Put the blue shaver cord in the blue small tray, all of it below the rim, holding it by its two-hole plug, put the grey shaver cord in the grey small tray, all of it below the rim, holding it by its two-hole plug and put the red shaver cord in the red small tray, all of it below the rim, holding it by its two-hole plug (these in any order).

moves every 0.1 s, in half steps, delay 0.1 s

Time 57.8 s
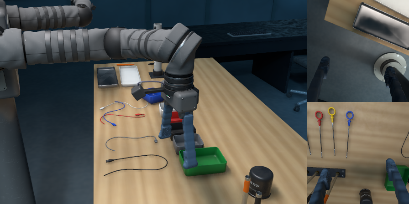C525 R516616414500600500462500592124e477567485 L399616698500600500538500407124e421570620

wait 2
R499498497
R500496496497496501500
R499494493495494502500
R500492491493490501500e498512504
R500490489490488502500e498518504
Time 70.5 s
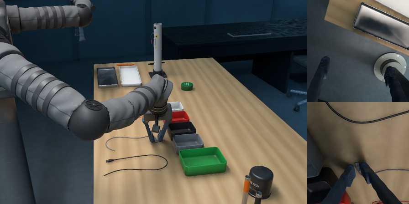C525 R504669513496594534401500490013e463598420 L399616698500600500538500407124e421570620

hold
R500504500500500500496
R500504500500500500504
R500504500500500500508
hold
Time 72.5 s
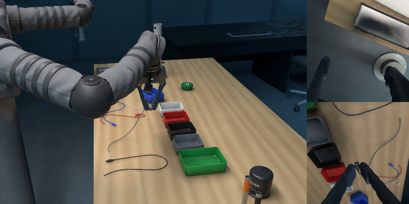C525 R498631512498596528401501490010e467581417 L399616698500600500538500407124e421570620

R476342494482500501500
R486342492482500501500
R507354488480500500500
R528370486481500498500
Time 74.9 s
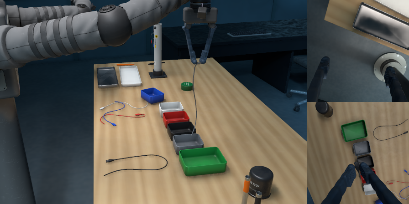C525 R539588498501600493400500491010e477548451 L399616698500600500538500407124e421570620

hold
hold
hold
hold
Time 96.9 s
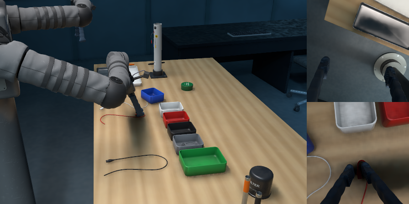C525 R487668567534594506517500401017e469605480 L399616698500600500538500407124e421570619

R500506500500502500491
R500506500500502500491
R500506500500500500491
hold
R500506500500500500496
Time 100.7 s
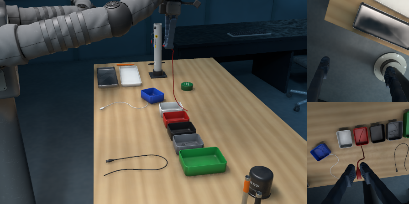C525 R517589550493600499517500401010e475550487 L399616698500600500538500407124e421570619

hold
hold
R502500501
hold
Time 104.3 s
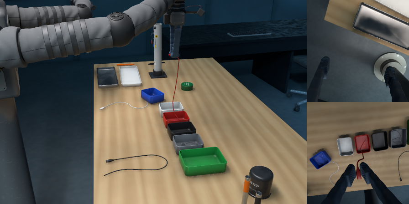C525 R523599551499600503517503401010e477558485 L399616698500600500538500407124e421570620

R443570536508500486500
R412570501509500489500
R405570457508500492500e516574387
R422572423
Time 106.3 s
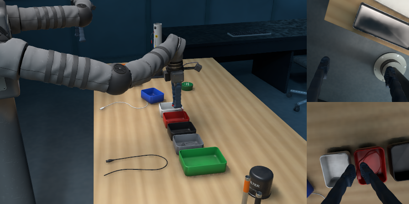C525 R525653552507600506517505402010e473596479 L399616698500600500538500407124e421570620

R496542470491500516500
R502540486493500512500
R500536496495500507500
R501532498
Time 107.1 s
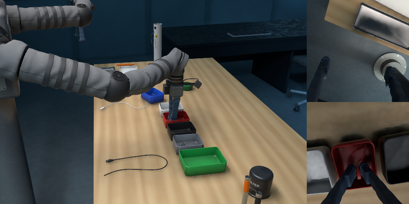C525 R521665544496600500517501401010e471600479 L399616698500600500538500407124e421570619

hold
R500504500
R500508500500500500510
R500508500500500500508
hold
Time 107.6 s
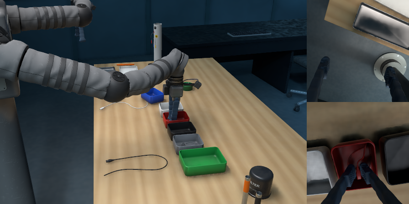C525 R521666544496600500517501401010e471600479 L399616698500600500538500407124e421570620

hold
hold
hold
R500496500
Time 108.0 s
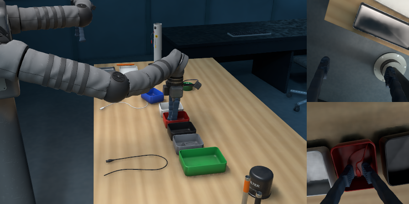C525 R521666545496600500517501401018e471600479 L399616698500600500538500407124e421570620

R500476500
R502450501
R503416499
R502392501501500498514e521446487
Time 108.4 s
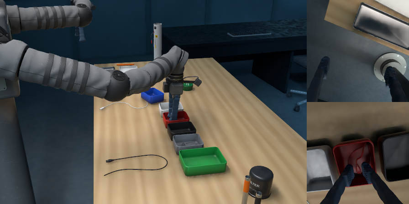C525 R522662545496600500517501401018e472599479 L399616698500600500538500407124e421570620

R503376499499500497500e523434486
R503368499499500497500
R503370499499500497500
R503378499499500497500
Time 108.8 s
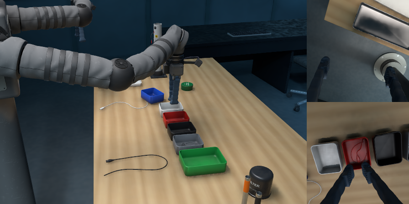C525 R522641545499600500517501401024e476589476 L399616698500600500538500407124e421570620

R503402497
R503430499
R503462499
R500482500500500500500
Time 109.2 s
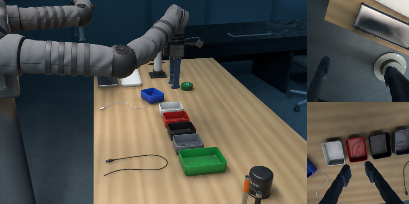C525 R523625544500600500516500401032e478579476 L399616698500600500538500407124e421570620

hold
hold
hold
hold
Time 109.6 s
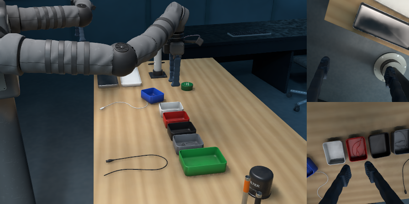C525 R522623544500600500517500401032e478577476 L399616698500600500538500407124e421570620

hold
hold
hold
hold
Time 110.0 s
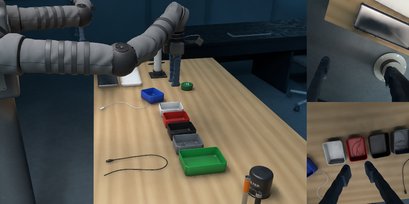C525 R522623544500600500517500401032e478577476 L399616698500600500538500407124e421570620

hold
hold
hold
hold
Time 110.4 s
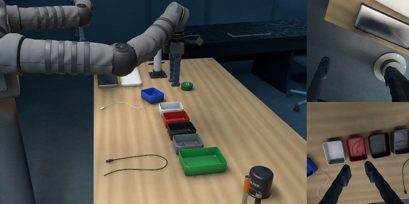C525 R522623544500600500517500401032e478577476 L399616698500600500538500407124e421570620

done
